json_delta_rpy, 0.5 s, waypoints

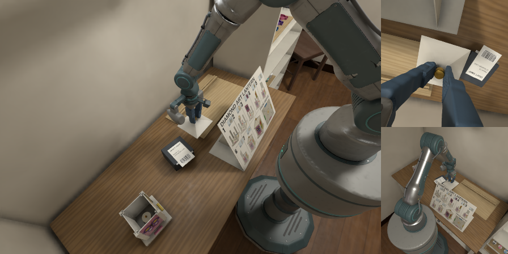R 551 166 173, 0 0 -100, -1 100 0, 20. Base. Camera 178 533 823, 44 -40 -80, -76 -65 -9

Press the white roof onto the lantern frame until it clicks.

{"arm": {"position": {"x": -45.9, "y": 197.8, "z": 27.8}, "rotation": {"roll": 0.5, "pitch": 0.0, "yaw": -1.9}, "grip": 0.00}}
